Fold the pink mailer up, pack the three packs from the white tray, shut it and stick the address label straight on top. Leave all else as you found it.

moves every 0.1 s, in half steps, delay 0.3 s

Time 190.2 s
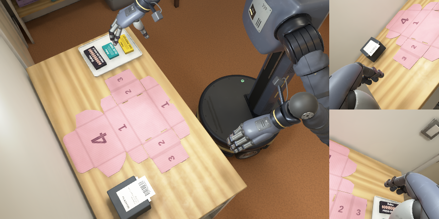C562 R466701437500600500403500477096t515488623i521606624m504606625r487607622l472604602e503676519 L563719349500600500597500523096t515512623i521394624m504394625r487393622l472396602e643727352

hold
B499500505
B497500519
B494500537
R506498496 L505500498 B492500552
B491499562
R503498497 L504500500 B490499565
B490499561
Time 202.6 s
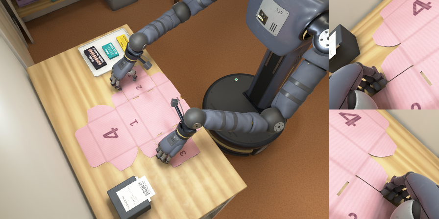C562 R456771436508600505415510448060t515509624i522584625m504585625r488585622l472587609e514740510 L503771359508600505585491552061t515491624i522414625m504416625r488415622l472413609e595742375

R560502529i499499500 L562504527i500503500
R554502526 L557504525
R538502518 L540504519i499502500
R522502510 L526504512
R516502508 L518504509
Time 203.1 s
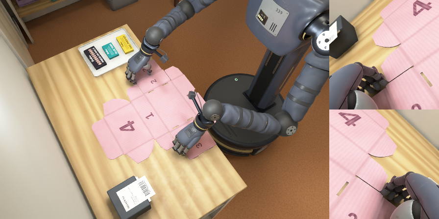C562 R471771444508600505415509448060t515509624i521584625m504584625r488585622l472587609e520747522 L519771366508600505585491552060t515491624i522416625m504415625r488415622l472413609e609750374

R514502507 L516504508
Lm500501500
Li500500499
hold
R500502500m500501500 Lm500501500
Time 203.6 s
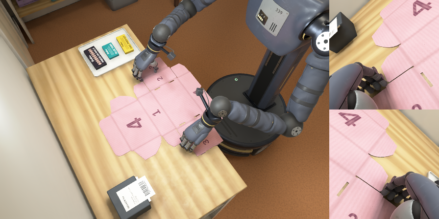C562 R477771447509600505415510448060t515509624i521584625m504584625r488585622l472587609e523749527 L524771369508600505585491552060t515491624i521417625m504415625r488415622l472413609e615752375

R499496497500496500500t500506500m500494500r500494500l500494500 L504494506500502500500t500494500i500507501m500506501r500506500l500506500
R496476492498486499500t500512500m500488500r500488500l500487500 L509466522498508510500t500488500i500513501m500512500r500512500l500512500
R494462483496474500500m500488500r500488500l500488500 L514448543498514523500m500512500r500512500l500512500
R498470476490462503500t500511500m500488500r500488500l500488500 L521462565496520535500t500490500i500505500m500505500r500506500l500504500
R503488474489454502500t500510500i500501500m500495500l500495500 L527484583494526540500t500497500i500503500m500505500r500505500l500504500
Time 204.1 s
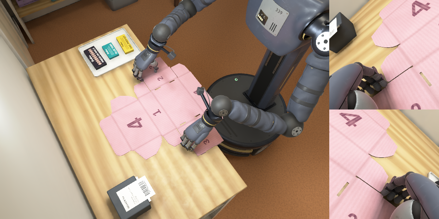C562 R477770446509599505417510446055t515512625i521584625m504581625r488582622l472583609e523749527 L525770370507600505586491551054t515488625i521420625m504419626r488418622l472417609e615752375

R504498472489450502500t500508500m500495500r500495500l500495500 L528494591493528542500t500497500
R504498472489450502500t500504500m500496500r500496500l500497500 L526496591494528545500t500495499i500504500m500502500
R503498474489452502500t500501499i500498500m500499500r500502500l500502500 L524496590494528545500t500499500i500501500m500501500
R503498474489452502500t501513496i500490500m500496499r500502500l500502500 L527498589495526543500t500499500e593508532
R504500472489450500500t500501500i500495500m500499500r500498500l500498500 L527498589495526543500
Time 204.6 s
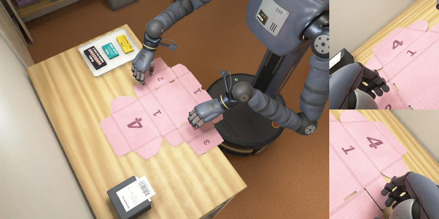C562 R477765439506600499444503417033t515528625i521584625m504567625r488567622l472569609e519745527 L530762390473596501592525531032t515477625i521430625m504430625r488430622l472427609e632758379

R502500471487450500500i500490500 L525498588492528544500
R502498471487452501500i500488500 L525498588494528545500
R504498472489452502500i500488500 L525500588495528543500
R504498472489450502500t501512497i500495499m500496499 L523500587495528543500
R502500471489450502500t500499500i500503500m500499500 L518512583494524540500
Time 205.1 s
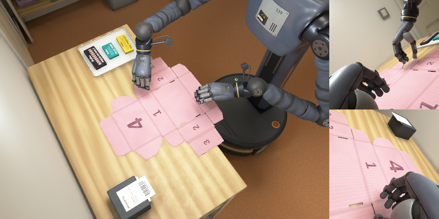C562 R478765431508599491488492401024t515531624i521575626m504565625r488565622l472567609e516742524 L535760415438578507578562506030t515476624i521431626m504430625r488430622l472428609e656760389

R502500471489452502500t500498500i500498500m500501500 L503552572496518528500
R504498472489452502500 L482582555498510516500
R502498473489450502500m500501500 L450578533
R502506473490452503500 L435556514502502501500
R501524475490460503500 L456528503
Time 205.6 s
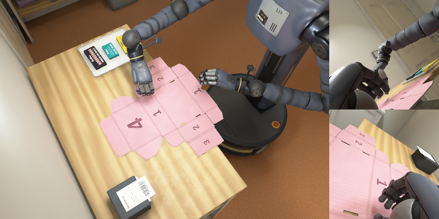C562 R479764423512598485533482407019t515531624i521567625m504564625r488565622l472567609e512738512 L538767437418555518553584488029t515476624i521431626m504430625r488430622l472428609e667761403

R501534481493470502500
R503528492
R503518499499496502500
R499516502
R499518502
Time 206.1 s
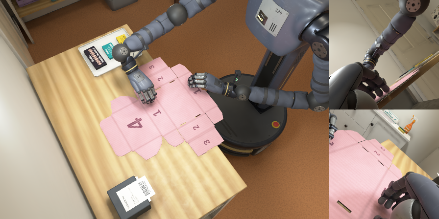C562 R480769416516597482564475427020t515530624i521564625m504564625r488565622l472567609e509730496 L528777440418553520552585488030t515476624i521431626m504430625r488430622l472428609e657766410

R500518500
Rt499497501
Rt499496502
Rt499495502
hold
Rt498494502
Rt498493502 L497502497
Rt498493502
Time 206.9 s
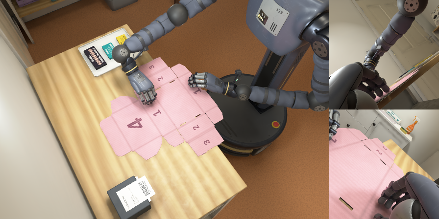C562 R480770417515597482565476428017t516532624i521564625m504564625r488565622l472567609e509729495 L529777440418553520552585488030t515476624i521431626m504430625r488430622l472428609e657766409

Rt498492502
L497500497
Rt497492501
Rt497491501
L498476499
L500442500
Rt497491501 L496424499
L491420495
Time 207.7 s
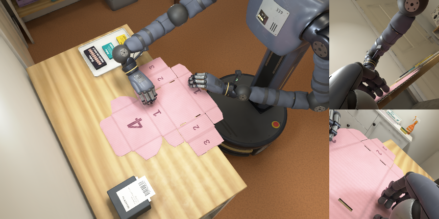C562 R480770416515597482565476428018t516531624i521564625m504564625r488565622l472567609e509729495 L528776440418553520552585488030t515476624i521431626m504430625r488430622l472428609e657766409

Rt497491501 L486420491
Rt497490502 L481420489
L474422484
Rt496490502 L466426481
L460430477t500497499
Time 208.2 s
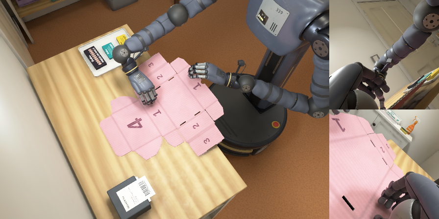C562 R480770416515597482565476428019t516530624i521564625m504564625r488565622l472567609e509729495 L527755439418553520552585488031t515477625i521431626m504430625r488430622l472428609e654765401

Rt496490502 L457434473t500496499
L452440469
Rt496489502 L446444467t500495499
L443450464
L439456463
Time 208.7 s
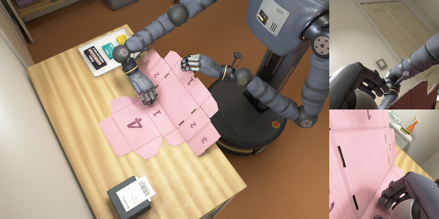C562 R480770416515597482565476428019t515530624i521564625m504564625r488565622l472567609e509729495 L517736433418553520552585488032t515478624i521431626m504430625r488430622l472428609e637763389

L434464459t500496500
L434470459t500496500
Rt497489502 L476492485e482484485
L533520521e534520517
Rt497488502 L568542542e568542542
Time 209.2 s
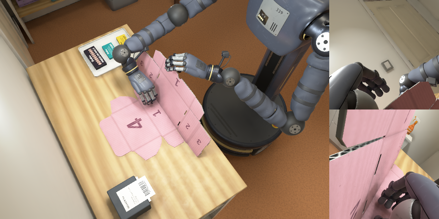C562 R480770416515597482565476428019t515530624i521564625m504564625r488565622l472567609e509729495 L502723423418553520552585488030t515476624i521431626m504430625r488430622l472428609e618755378

L571554543e579544551
L564562541t499500500e585538553
Rt498488501 L558568539t499501500e587530553
L540550525
L515522510t499502500
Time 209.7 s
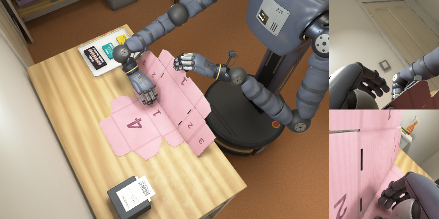C562 R480770416515597481565476428020t514530625i521564625m504564625r488565622l472567609e509729495 L513731430418553520552585488027t516473624i521431626m504430625r488430622l472428609e627759382

Lt500502500
hold
hold
L496502499500500500500
L507504505t500494500i500506500m500506500r500505500l500506500
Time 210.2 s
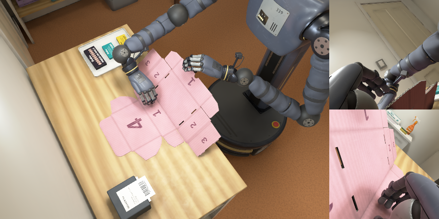C562 R480770416515597481565476428020t515529624i521564625m504564625r488565622l472567609e509729495 L520739435417553520552585488029t515475624i521431626m504430625r488430622l472428609e640764391

L539508521t500490500m500510500l500510500
L559500524t500495500i500506500m500505500r500505500l500505500
L535466487t500496500i500506500m500505500r500505500l500506500
L495442445501500496500t500502500i500506500m500505500r500505500l500506500
L464450418504498489500i500506500r500505500
L451474414508494479500t500494498i500504499m500502499r500505500
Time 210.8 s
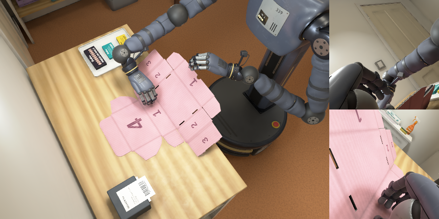C562 R480770416515597481565476428020t515530624i521564625m504564625r488565622l472567609e509729495 L528739438417553520551585488016t515469624i521437626m504438625r488435622l472436609e647764394

L442502425510490467500t500499500i500502500m500501500r500501500
L437524438513488458500t500496500m500501500r500502500
L435534444517486455500t500498501
Rt498489501 L437536445517486455500t500496500
L437536445514488456500t501488496i500506497m500504498e428462476
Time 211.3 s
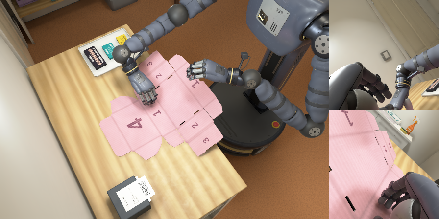C562 R480770416515597482565476428020t515529624i521564625m504564625r488565622l472567609e509729495 L521731420425564519564577494008t515466624i521444625m504442625r488442622l472442609e635755374

R497506508t498482501i500507500m500507500r500507500l501507500 L437538445514488456500t500499500i500500499m500501500e427460479
R495460524501502496500t498471500i500515500m500515500r500511500l500515500 L439542446515486454500t500501501i500499500
R489420541501506492500t499463498i500520500m500520500r500518500l500517500 L456550458513488458500m500498501
R478418549501516481500t501486499r500516500l501512500 L501568492510492472500
R468446552500526470500t502503500 L536576518505496487500
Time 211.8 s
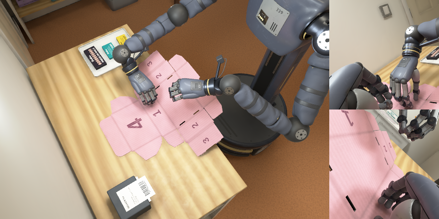C562 R480770416515597482565476428023t514527624i521565625m504566625r488566622l472568609e509729495 L505741405455586524589543513000t516459623i521447624m504446624r488443622l472442609e615746367

R461472547501532464500t501511501l500503500 L539558521497498503500
R457490546502534460500t501508500r500501500l500503500 L529532515490500515500
R457496546502534460500 L520522514485500522500
R459496547504534461500 L519518513484500526500
R459494547504534461500 L519516513484500526500
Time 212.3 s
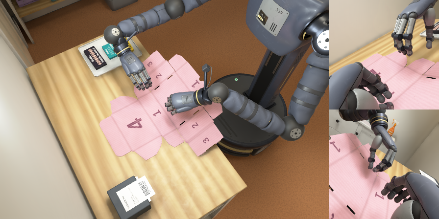C562 R474754429531593478545466418066t515504624i521585625m504585625r488586622l473586610e506727504 L506758403472592528595523521004t515463625i521444625m504444625r488443622l472442609e614748369

R460494545501534462500 L518516509483500528500
R460496539501534462500 L514518507483500528500
R462500529503534463500 L512520509484500526500
R465500508503534463500 L512520509483500528500
R467502490502534460500 L512520507483500528500
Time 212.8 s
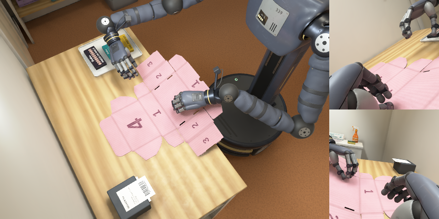C562 R463752441555576466502458409062t515508624i521585625m504585625r488586622l473588609e505727510 L510763405451586515587547516004t515463625i521444625m504444625r488443622l472442609e628755375

R468504477502534460500 L512522507483500528500
R469504474501534462500 L509522505485500524500
R469504474503534463500 L505524504490500515500
R469504474503534463500 L503522503495500509500
R470504472501536462500 L502522501498500506500
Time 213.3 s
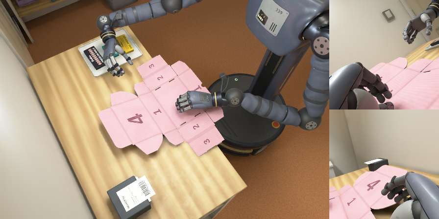C562 R454751441566554448459468415062t515508624i521585625m504585625r488586622l473588609e504726511 L513767407430572502572569507004t515463625i521444625m504444625r488443622l472442609e641762388

R470504472501536462500 L502524501499500504500
R470506472501534462500e512522507 L498520499t500507502
R470504472501534462500 Lt500510503
R470506472504534461500 Lt500513504
R473504475502530467500 Lt500515504i500501500
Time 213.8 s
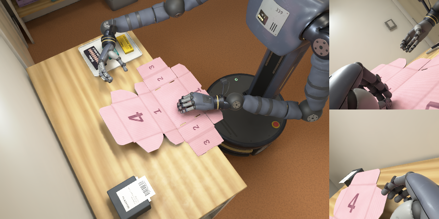C562 R446751433561532428426491434062t515508624i521585625m504585625r488586622l473588609e508731510 L514771408423564498564577502000t515455622i521444625m504444625r488443622l472442609e645766398

R484504486501518481500 Lt500517504
Lt500519505
R498502499 Lt500520505
Lt500521505
Lt500522505
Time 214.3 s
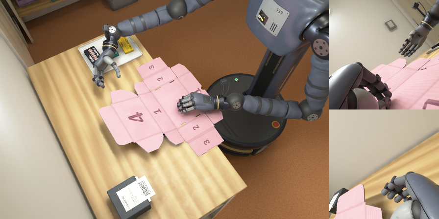C562 R439751426547517413412517456062t515508624i521585625m504585625r488586622l473588609e510736511 L514772408423564498564577502000t515454622i521443626m504444625r488443622l472442609e645766398

Lt500524505
R498504499 Lt500525505
R496504499 Lt501526505
Lt501527505
Lt501528505
Lt501529504
R499502497 Lt501529504
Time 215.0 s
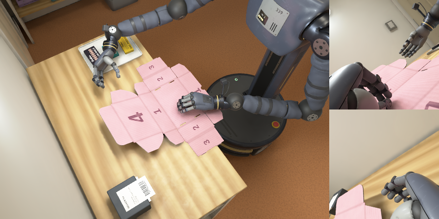C562 R439751426547517413412517456062t515508624i521585625m504585625r488586622l473588609e510736511 L514771408423563498563577502000t515457623i521444626m504444625r488443622l472442609e645766398

R509516471501496498500 Lt501530504
R520534435503488499500 Lt501531504
R531536411504486500500
R538528408504490501500 Lt501532503
R541500430500490500500 Lt501532503
R540464461494488498500t500499500i500502500m500501500r500501500l500501500 Lt500533503
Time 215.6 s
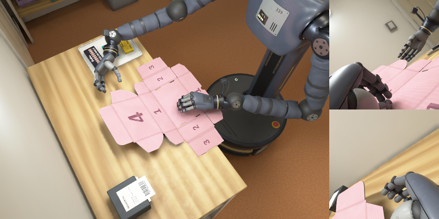C562 R441755420550517415414518452062t515508624i521585625m504585625r488586622l473588609e509733504 L513770408422563498563578502000t515459623i521444626m504444625r488443622l472442609e645766398

R537438497491482497500
R538424523491472497500 Lt500533504
R539420538494464500500t500497500i500502500m500503500r500503500l500503499
R544424544499460504500t500499500i501501500m500501500r500501500l500502499 Lt500533504
R553430547503458510500t500496500i501504500m500504500r500504500l499504499e479478533 Lt500533503
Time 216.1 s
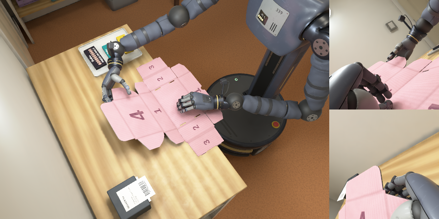C562 R453750406561515422421517441064t515508624i521587625m504586625r488587622l473588609e511733497 L513770407422563498563578502001t516460623i521444626m504444625r488443622l472442609e644766398

R560438550505458515500t500499500i501502500m500501500r500501500l500501500
R565450554508462520500t500495500i500506500m500505500r500505500l499506498 L503526499
R571462556510464525500t500499500i500502500m500501500r500501500l500502499
R556486544498472529500t500491500i500509499m500509500r500509500l500508497 Lt501534503
R530512524480480531500t500486499i501514497m500513500r500513500l500510495
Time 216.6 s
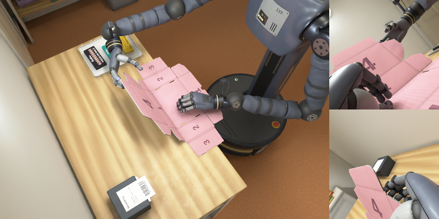C562 R467730419583520448446513417071t515505624i521591625m504589625r487590622l473590609e507730506 L513770408422563498563578502002t515461623i521444626m504444625r488443622l472442609e644766398

R514528509469486531500m500512500
R509534505465488532500t500493499i500507498m500507500
R509534505465488532500i500499501 Lt500534504
R509534505465490530500i499493502l500501500
R509534505465490530500i499490504
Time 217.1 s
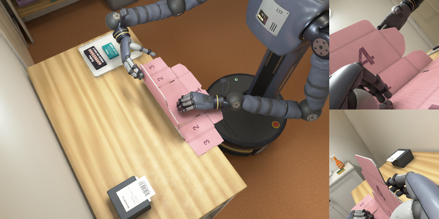C562 R479729429584540464464492407096t515491624i522608622m504602625r487603622l472601604e509734513 L513770408422563498563578502002t515461623i521444626m504444625r488443622l472442609e645766398

R508534507467488532500i499488504 Lt501534503
R508534507467488532500i500488504
R508536507467490532500i500489503
R510534508465490532500i500492502
R510534508465488532500
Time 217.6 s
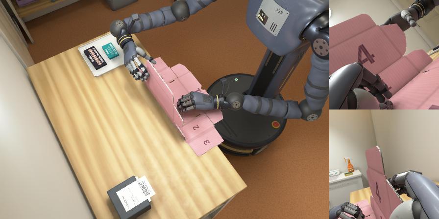C562 R482738431574551457481453413096t515489623i520604624m504605625r487605622l472602603e514740512 L513770408422563498563578502002t515461624i521444626m504444625r488443622l472442609e645766398

R508536507467488532500i501496501
R508536507467490532500
R508536507467490532500i501498500
R508536507467488532500
R508536507467488532500i501500500
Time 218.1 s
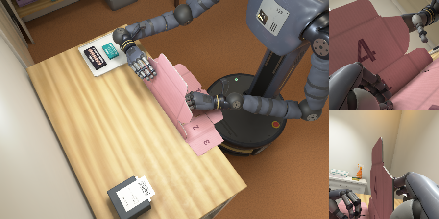C562 R484748433563556446508426433096t515489623i520596627m504605625r487605622l472602603e517744510 L513770408422563498563578502002t515461624i521444626m504444625r488443622l472442609e645766398

R508536507467490532500 Lt501533503
R500524500481496516500
R486506493501506492500t500501501i500496501m500499500r500499500l499500500
R477494487512512479500l500501500
R475490487513514477500 Lt501532503
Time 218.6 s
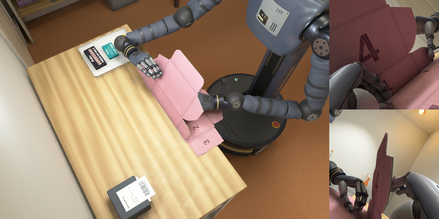C562 R486757435552553433537415462096t515489623i521598626m504605625r487605622l472602603e518744507 L513770408422563498563578502002t515461624i521444626m504444625r488443622l472442609e645766398

R469492484510510485500
R462494482505506498500i500499500
R465496479497504509500 Lt501531503
R473498480489502519500i500501500
R481502476483506523500t499497499i501504499m500503500r500503500l500502499
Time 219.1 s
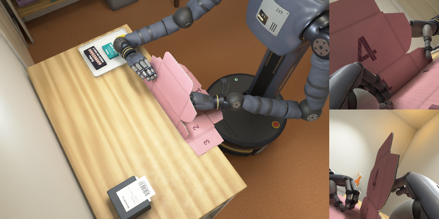C562 R481756432553550432522414454095t515490624i521596627m504604625r487604622l472603603e517742505 L513770408422563498563578502001t515460624i521444626m504444625r488443622l472442609e645766398

R488506470480512518500i501504499
R490510464490518505500t497497499i501504499m500502500
R489508462502520490500i500503499
R491506460510520478500t497499499i500502499 Lt501532503
R494506457513518475500t496499499i500503499e519524501
